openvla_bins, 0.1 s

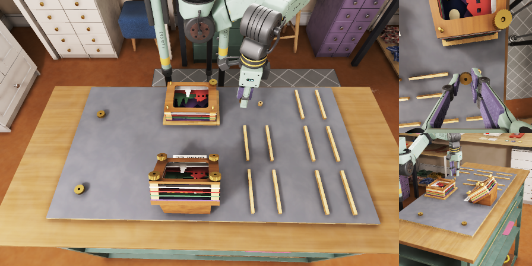R 137 -105 722, 2 53 85, 16 -84 52, 24. Base. Camera 1508, -2 -53 -85

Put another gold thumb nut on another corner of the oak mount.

116 125 125 128 110 100 38 128 128 128
